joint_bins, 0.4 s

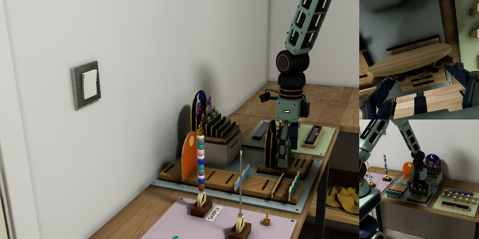R joints 22 39 -4 117 6 23 -36, 411 -189 34, 0 -1 -100, 7 -100 1, 129. Torso joints 397. Camera 89 1000 561, 47 -82 -32, -87 -49 -3

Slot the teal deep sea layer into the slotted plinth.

128 125 128 129 128 130 128 255 128
